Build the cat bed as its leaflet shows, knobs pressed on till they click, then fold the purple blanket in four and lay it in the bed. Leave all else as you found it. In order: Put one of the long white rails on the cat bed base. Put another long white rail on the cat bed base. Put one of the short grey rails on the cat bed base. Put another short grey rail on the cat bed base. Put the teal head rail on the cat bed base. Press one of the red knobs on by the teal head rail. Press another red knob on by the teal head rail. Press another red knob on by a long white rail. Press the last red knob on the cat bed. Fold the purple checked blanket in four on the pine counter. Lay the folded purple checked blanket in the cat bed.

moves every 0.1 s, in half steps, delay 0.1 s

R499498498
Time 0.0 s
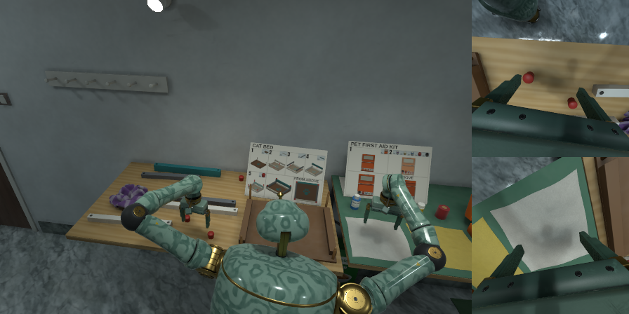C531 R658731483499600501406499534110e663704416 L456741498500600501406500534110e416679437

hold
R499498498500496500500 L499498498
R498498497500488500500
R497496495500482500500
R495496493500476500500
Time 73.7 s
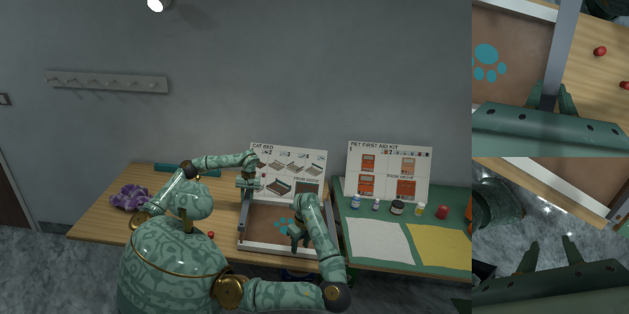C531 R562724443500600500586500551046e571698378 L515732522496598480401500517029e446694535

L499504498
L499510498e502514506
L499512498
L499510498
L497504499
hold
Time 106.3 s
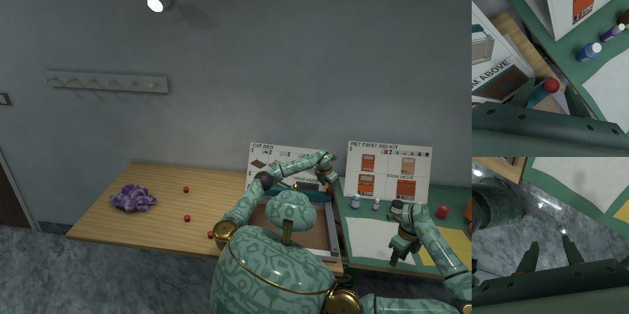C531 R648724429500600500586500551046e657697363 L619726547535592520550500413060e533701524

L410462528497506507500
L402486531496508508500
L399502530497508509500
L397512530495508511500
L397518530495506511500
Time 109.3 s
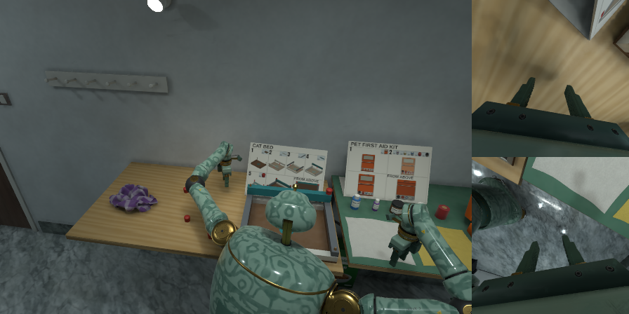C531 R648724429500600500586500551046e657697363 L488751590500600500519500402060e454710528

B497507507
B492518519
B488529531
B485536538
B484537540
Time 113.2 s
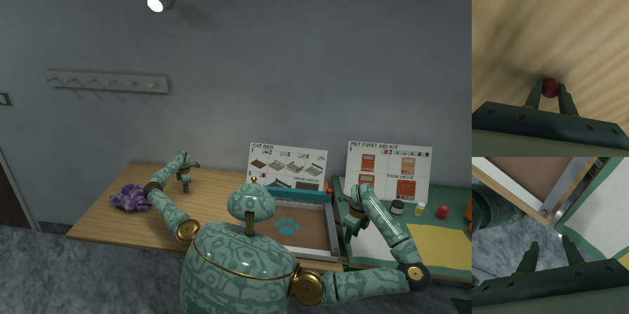C531 R616724457500600500577500564046e635697393 L431763588500600500535500406030e406715521

L500478500
L502458499
L517442496500504500500
L536434490500506500500
L562442481500508500500
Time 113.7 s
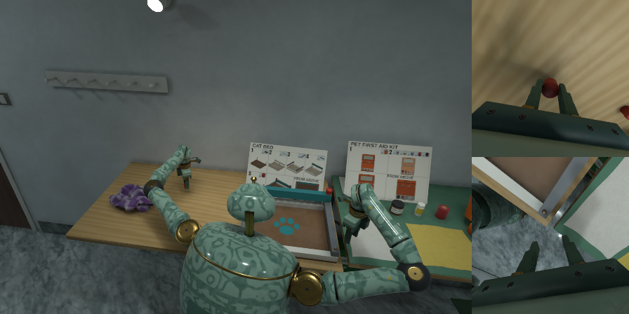C531 R615724456500600500577500564046e635697393 L433753588500600500533500406030e407712521

L585458476500512500500
L592466475498514501500
L594468474500514500500
L596468473499514498500
L593468473499514498500
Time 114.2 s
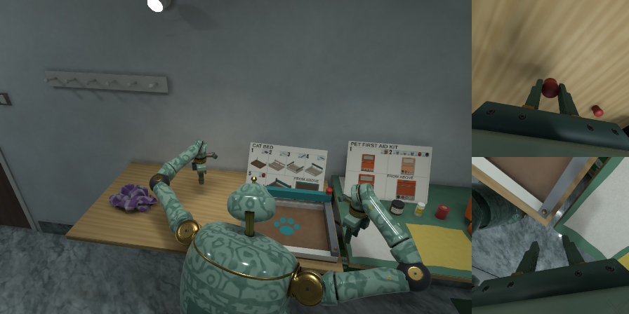C531 R616724457500600500576500564046e635697393 L457742581499600500522501402030e414706525

L594466474500514500500
L594466474500514500500
L594468474499514498500
L594468474499514498500
L592466475502514499500
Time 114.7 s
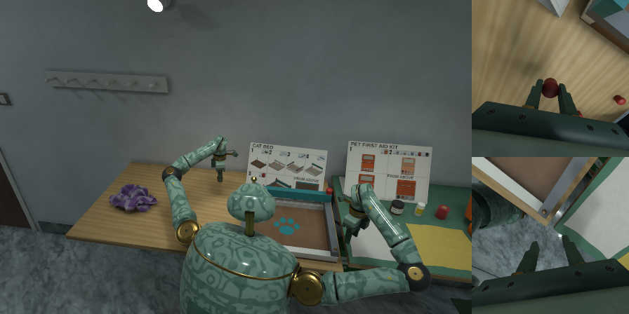C531 R616724456500600500577500564046e635697393 L484733574499600500509500400030e428699530

L591466474502512499500
L593466473499512498500
L592468475499514498500
L586470477502514499500
L577472478502512499500
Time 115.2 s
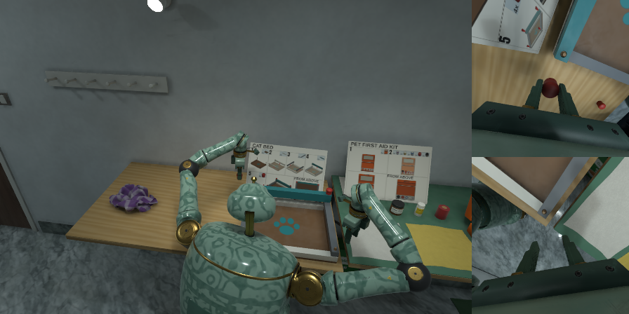C531 R616724457500600500577500564046e635697393 L510725567499600500496500400030e448692533

L556478483502508499500
L536486490500504500500
L518494495
hold
hold
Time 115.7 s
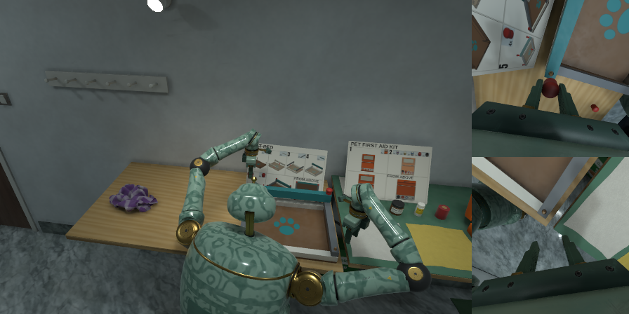C531 R616724457500600500576500564046e635697393 L521721563499600500491500400030e460688531

hold
hold
L501516497
L501534497
L502540499
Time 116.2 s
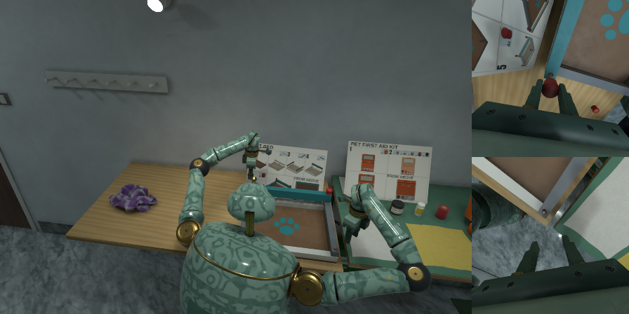C531 R616724456500600500577500564046e635697393 L522723563499600500491500400030e460689532

L501534497
L501524497
L501516497
L499512498
L499510498
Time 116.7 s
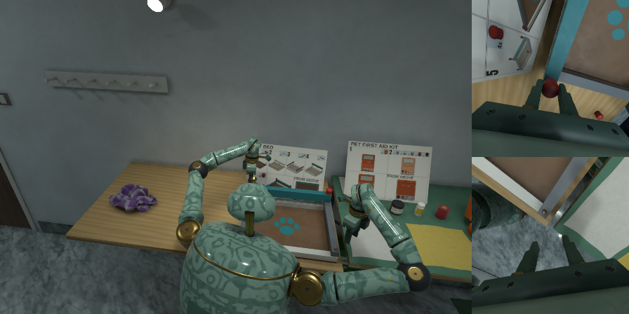C531 R616724456500600500577500564046e635697393 L522731563499600500491500400030e458694534

L499506498
L500500500502502499500
L500498500
L499498498500500500500
L499500498
L499508498
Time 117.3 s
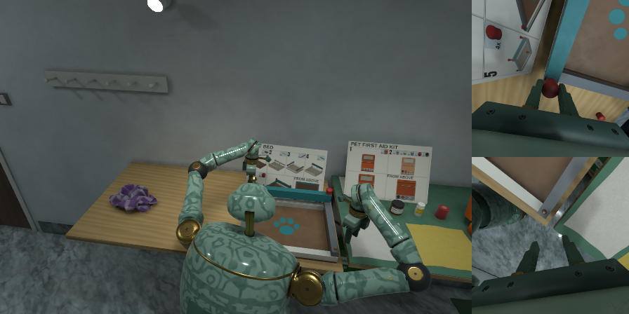C531 R616724456500600500577500564046e635697393 L522732563500600500490500400030e458695535

L499516498
L499518498
L499520498
L499522498
hold
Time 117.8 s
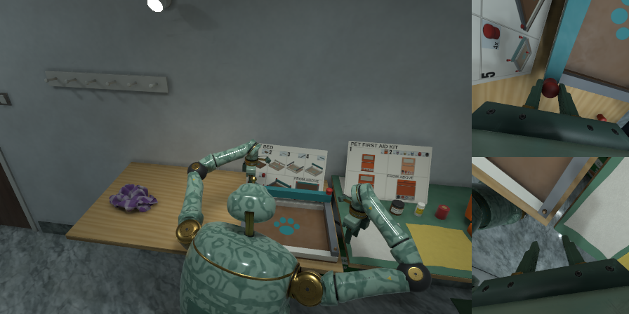C531 R616724456500600500577500564046e635697393 L522734563500600501490501400030e457697535

hold
R500498500500500500514 L499512498
L499504498498500501516
R498498501 L499502498
hold
L499496498
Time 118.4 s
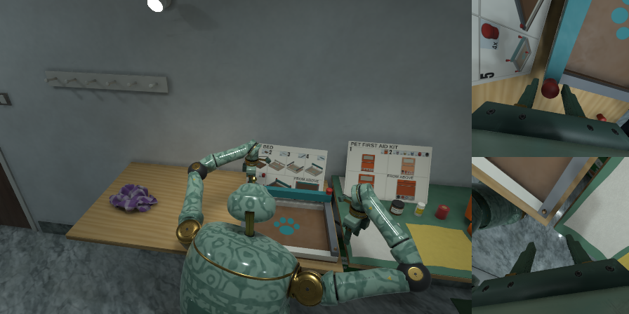C531 R616724456500600500577500564060e635698393 L522735563500600500490500400046e457697535

L499492498
L497476499
L493460500
L474452501500502500500
L451456500500504500500
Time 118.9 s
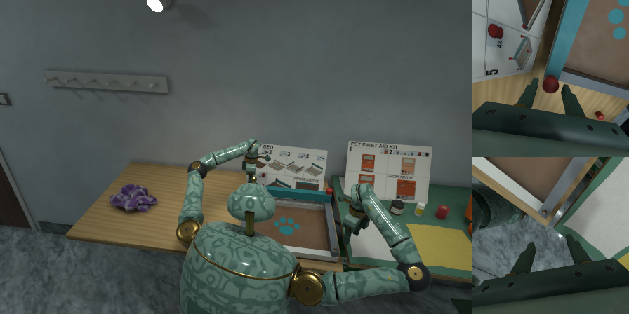C531 R616724457500600500576500564060e635697393 L521730563500600500490500400046e457694534

L432472489500504500500
L420490472500504500500
L416498451500504500500
L414498438498504501500
L415498432498504501500
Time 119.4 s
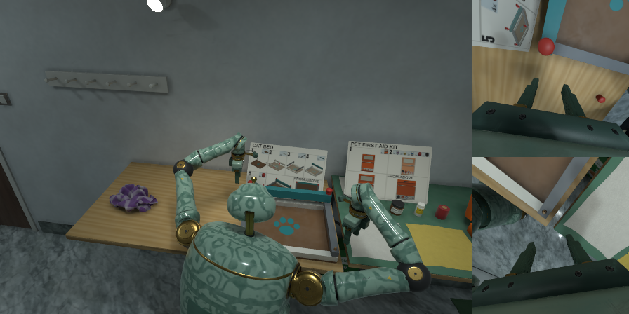C531 R616724457500600500576500564060e635697393 L503724558500600501486501401046e439691531

L418500430
L425500433498502501500
L433498437
L450498452498502501500
L467500467
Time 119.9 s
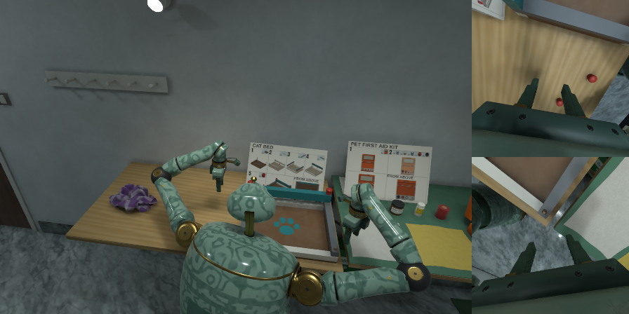C531 R615724456500600500576500564060e635697393 L481724540501600501484501401046e416696522

L483500482
hold
hold
hold
hold
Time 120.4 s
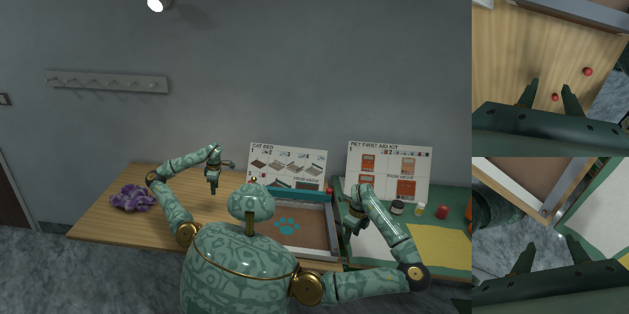C531 R616724457500600500577500564060e635697393 L477724536500600500483500401046e412698520

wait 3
B499502501
B497508503
B494516506
B491524509
B488531511
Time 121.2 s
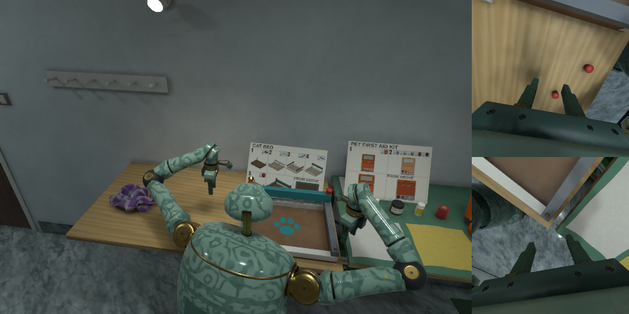C531 R611724458500600500576500565060e631697395 L472724536500600500484500401046e407698520

B485538513
R497498499 B483544515
B482547516
B481550518
B480552519
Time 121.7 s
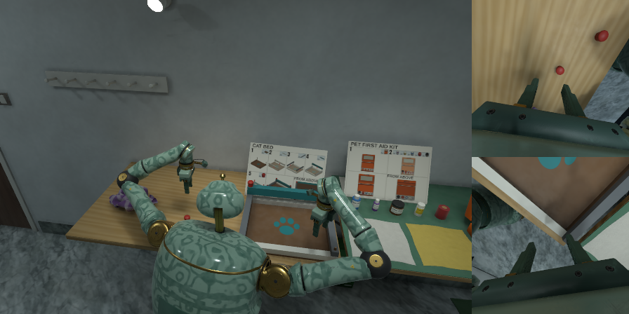C531 R584724468500600500572500569060e608697406 L441724538500600500489500401046e377698518

B479552518
B480550517
B481548517
B483544516
B486538513
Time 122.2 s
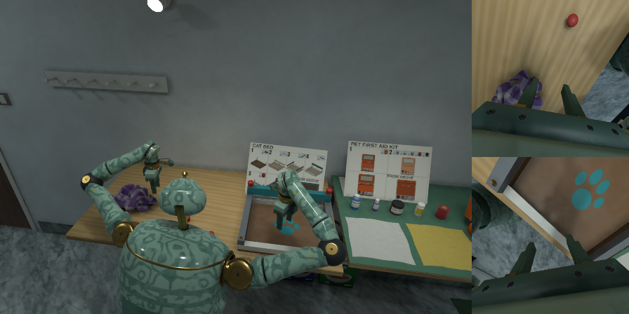C531 R549724478500600500567500574060e577697418 L401724538500600500496500400046e339698514

B488532511
B490524509
B494516506
B497508503
hold
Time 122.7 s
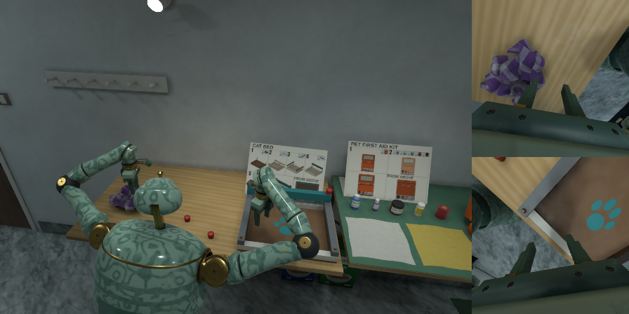C531 R529724482500600500564500577060e560697424 L379724537500600500500500400046e318698510

hold
hold
hold
R482508505500498500500
R461518510500494500500
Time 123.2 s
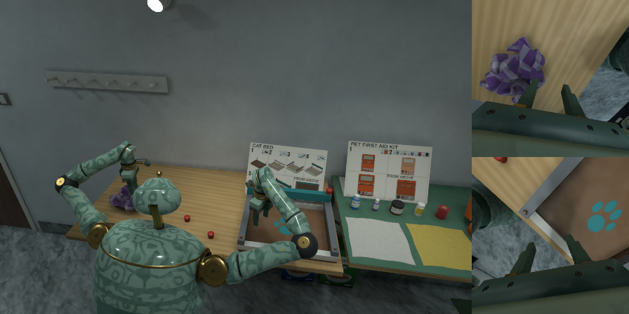C531 R529724483500600500564500577060e559697424 L378724537500600500500500400046e317698510

R436530517500492500500
R419538524500490500500
R410542525500488500500
R408542525501488502500
R409542526501488502500
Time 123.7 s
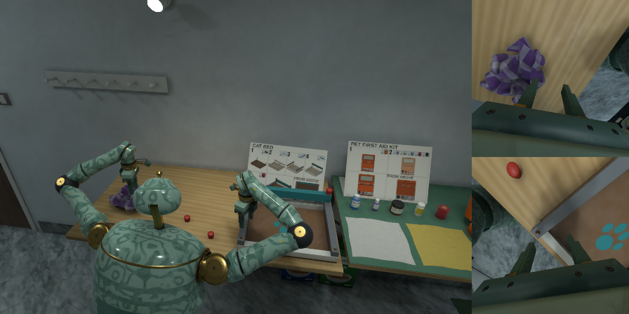C531 R511733488501600500558500582060e557698438 L378724537500600500500500400046e317698510

R409542526501486502500
R409544526501486502500
R409544526501488502500
R415540524501488502500
R423534522501490502500
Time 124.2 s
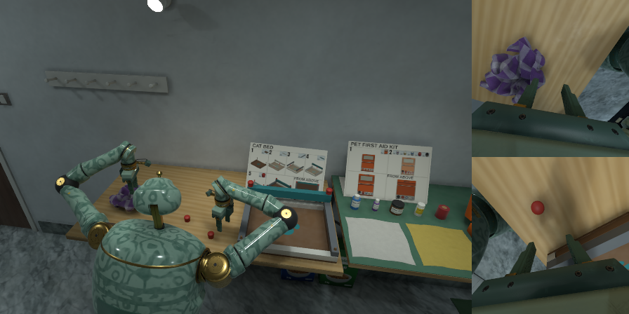C531 R486745496501600500548499588060e547700462 L378724537500600500500500400046e317698510

R441526516501492502500
R461518510
R482508505501498502500
hold
hold
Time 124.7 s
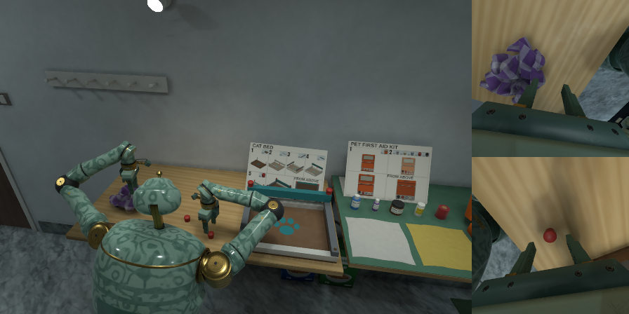C531 R472751501501600500542500591060e538703474 L378724537500600500500500400046e317698510

hold
hold
R502512496
R504528495
R504540495
R501546494
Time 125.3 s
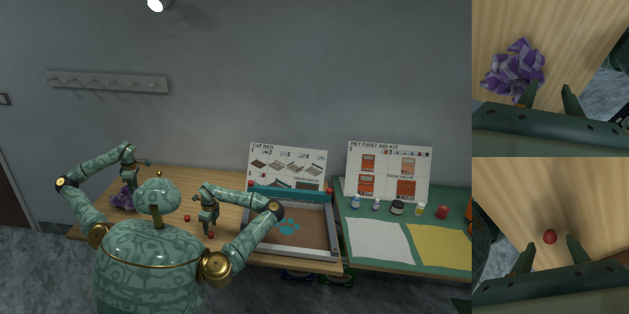C531 R473754500500600500542499591060e539705474 L378724537500600500500500400046e317698510

R501538497
R501526497
R499514498
hold
R500498500
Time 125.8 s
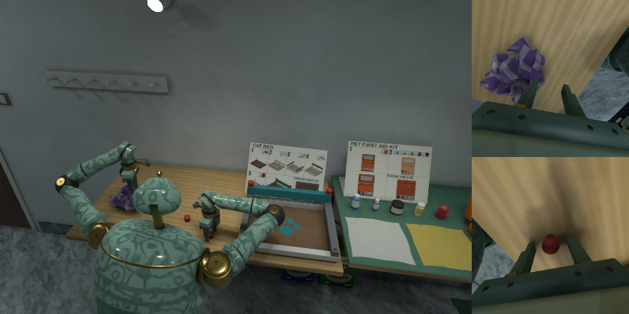C531 R473763500501600500542499591060e540710474 L378724537500600500500500400046e317698510

R502498499500500500460
R502498499500500500460
R499498498500500500461
hold
hold
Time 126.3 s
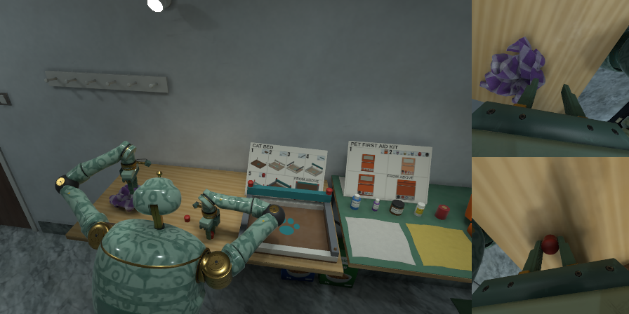C531 R473763500501600500542500591030e540710474 L378724537500600500500500400046e317698510

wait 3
R500478500
R503456498
R518436490500504500500
R538426481500510500500
R561432468500518500500
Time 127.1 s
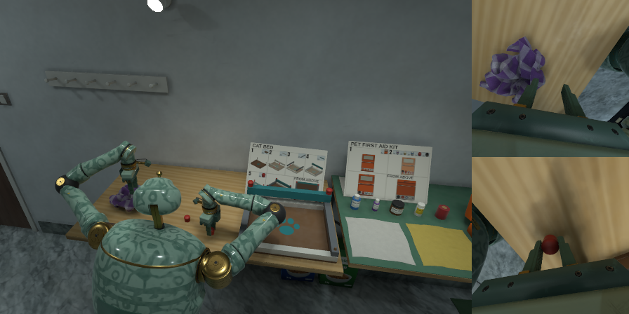C531 R474755499500600501543499590030e541705472 L378724537500600500500500400046e317698510

R577446460500522500500
R584452457499524498500
R584452457499524498500
R579454460499524498500
R570460464497522499500
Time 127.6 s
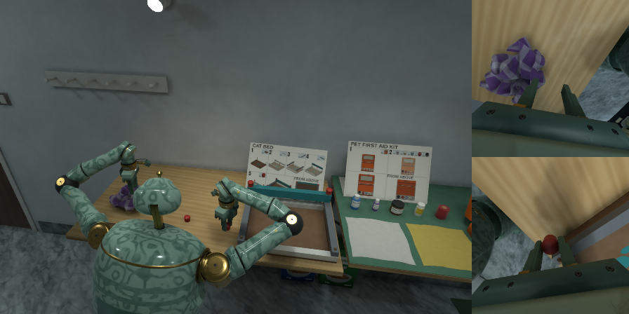C531 R495739489500600501560499580030e554699450 L378724537500600500500500400046e317698510

R552470474499516498500
R536480482499510498500
R518490490
hold
hold
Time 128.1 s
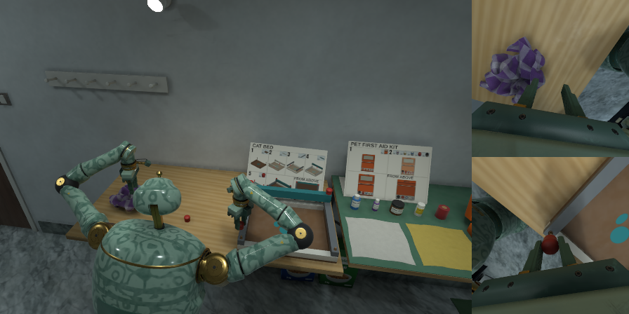C531 R507732482499600500570500571030e558699436 L378724537500600500500500400046e317698510

R503518498
R504536495
R504540495
R502534496
R501524497
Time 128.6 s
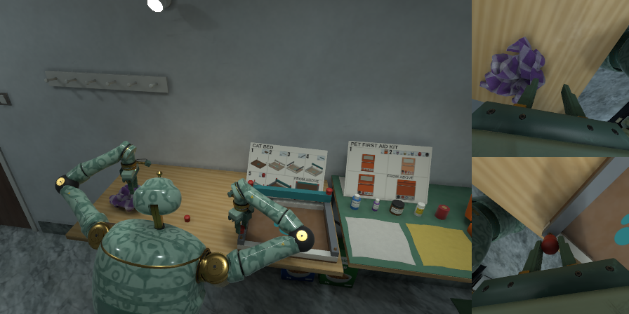C531 R508738482500600500570500571030e559702435 L378724537500600500500500400046e317698510

R501516497
R501514497
R499512498
hold
R500500500
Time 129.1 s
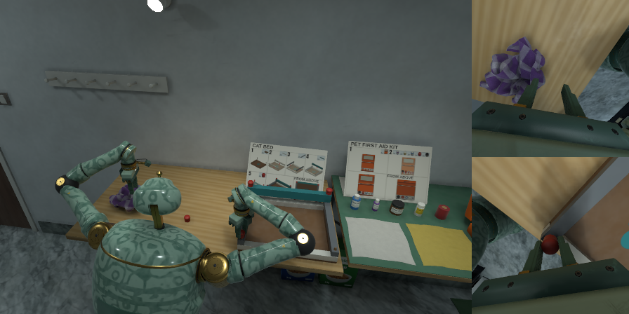C531 R508744481500600500570500571030e560705434 L378724537500600500500500400046e317698510

hold
hold
R500508500
R499518498
R499520498
R499518498
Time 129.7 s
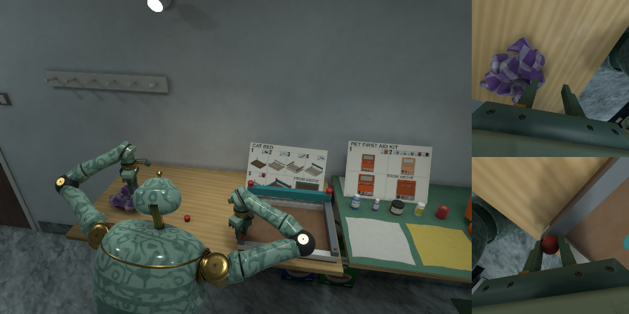C531 R508746481500600500570500571030e561706434 L378724537500600500500500400046e317698510

R500518500
hold
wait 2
R500510500
R500504500500500500516
R499502498
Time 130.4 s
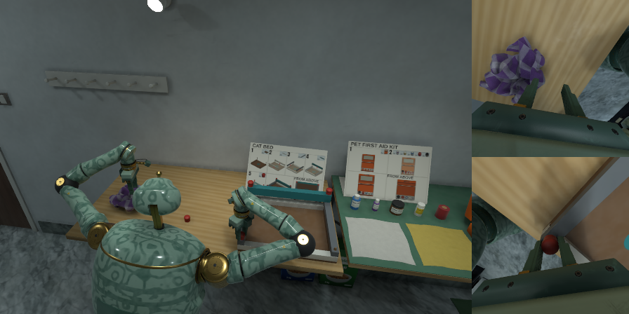C531 R508746481500600500570500571030e561707434 L378724537500600500500500400046e317698510

hold
hold
R500494500500500500514
R495482503
R484470511500498500500
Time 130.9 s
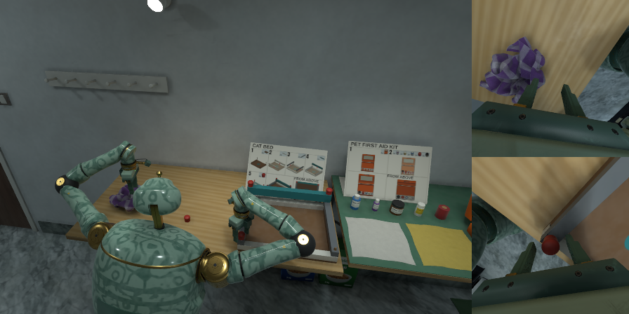C531 R508746481500600501570500571060e561707434 L378724537500600500500500400046e317698510

R456472528500492500500e479470551
R431482545500490500500e466468581
R419496555500488500500e455476597
R416506558500488500500
R415512556500488500500
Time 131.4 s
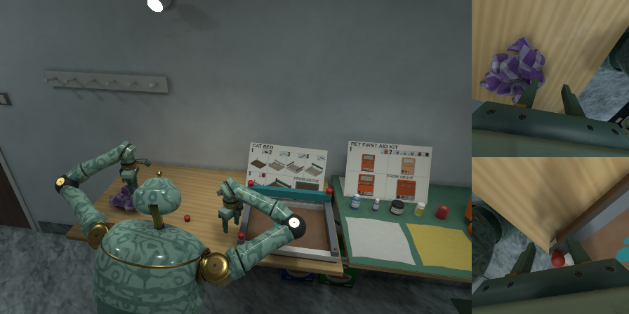C531 R495741491500600500565500576060e553700451 L378724537500600500500500400046e317698510

R415514556501488502500
R415516556503488501500
R415518556503486501500
R415518556501486502500
R416518558501488502500
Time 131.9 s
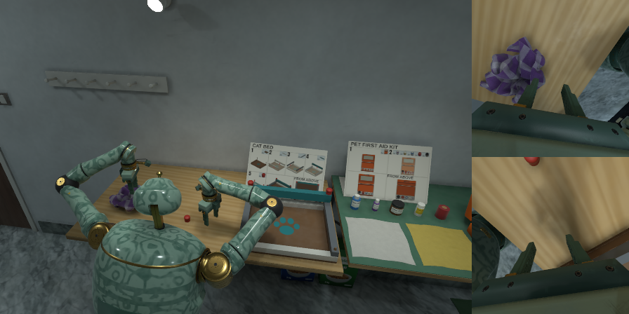C531 R471745507501600500555500583060e535698475 L378724537500600500500500400046e317698510

R416518558501488502500
R415516556503488501500
R420516553503488501500
R430514546501490502500
R449510535501492502500
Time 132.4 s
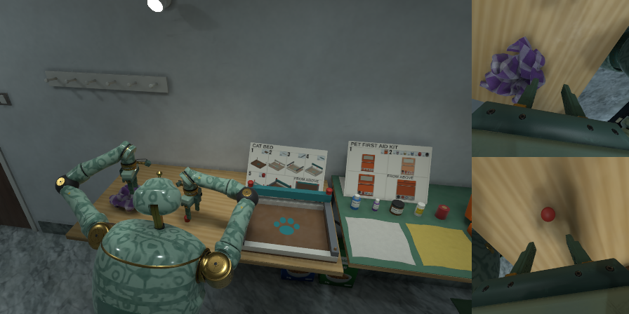C531 R449749523501600499545500589060e511699489 L378724537500600500500500400046e317698510

R467508523
R484504511503498501500
hold
hold
R500498500501500502500
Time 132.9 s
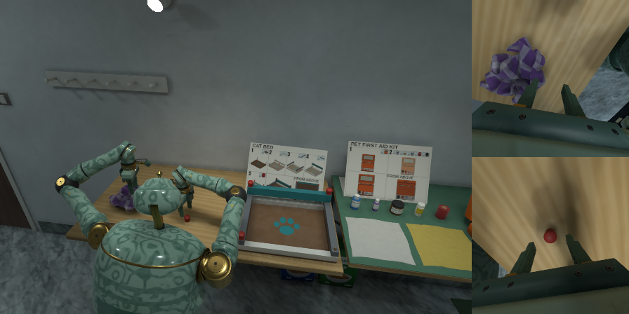C531 R440751529501600500542500591060e502700493 L378724537500600500500500400046e317698510

R500500500
R502512496
R505526494
R504538495
R502546496
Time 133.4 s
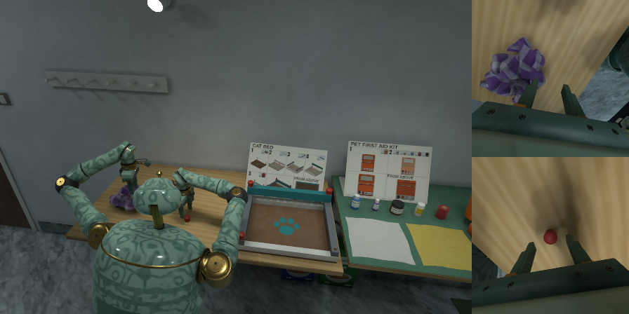C531 R441754528500600500542500591060e504702493 L378724537500600500500500400046e317698510

R501538497
R500526500
R499512498
R499504498
hold
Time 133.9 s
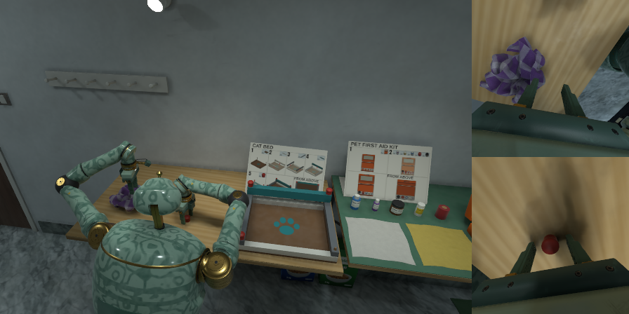C531 R441763528500600500542500591060e505707494 L378724537500600500500500400046e317698510

R502498499500500500460
R501498497500500500460
R499498498501500502460
R499498498501500502470
R500498500500500500500
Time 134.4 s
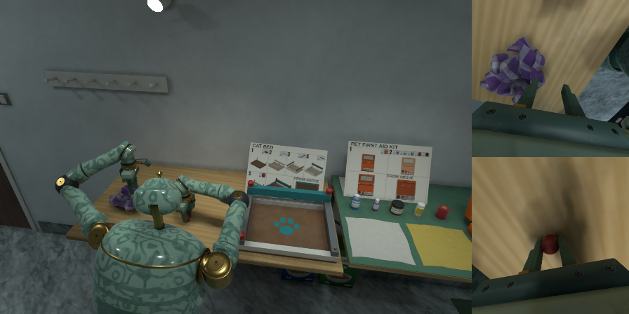C531 R441763528500600501542499591030e505707494 L378724537500600500500500400046e317698510

hold
hold
R501500497
hold
R500496500
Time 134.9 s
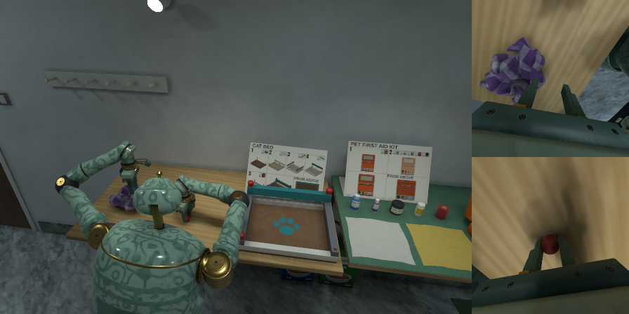C531 R441763528500600501542499591030e505707494 L378724537500600500500500400046e317698510

R500478500
R501454497
R509428496
R522410493499502498500
R539408486499506498500
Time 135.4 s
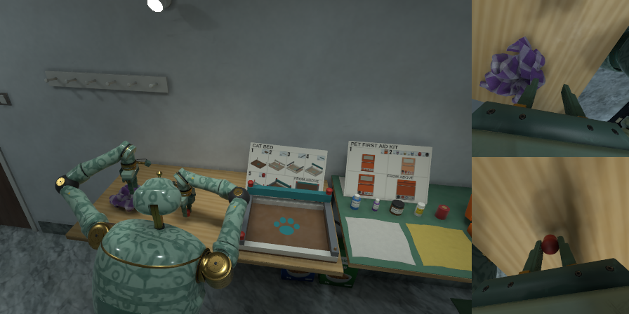C531 R443751528500600501542499591030e505702492 L378724537500600500500500400046e317698510

R556418479500508500500e546460468
R575434471500510500500
R587454467497512499500
R594472464497512499500
R599484464499514498500
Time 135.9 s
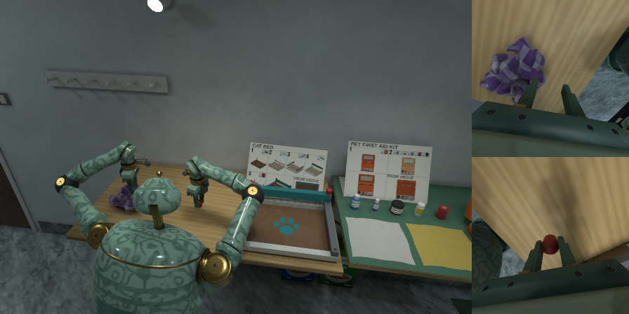C531 R461733521499600501550500587030e519691482 L378724537500600500500500400046e317698510

R600494463499514498500
R600498463499514498500
R602500461499514498500
R602500461499514498500
R600500463499514498500
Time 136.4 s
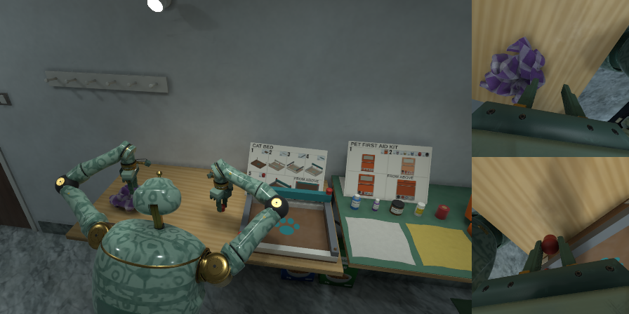C531 R489732510500600501561500579030e541691465 L378724537500600500500500400046e317698510

R600500463499512498500
R599502461497512499500
R599502461499514498500
R600500463499514498500
R602500464499514498500
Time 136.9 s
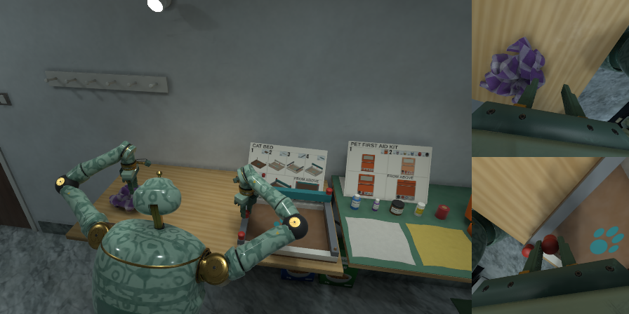C531 R516732499499600501570500571030e555695443 L378724537500600500500500400046e317698510

R602500464499514498500
R602500461499514498500
R602500461499514498500
R600500463499514498500
R600502463498514497500
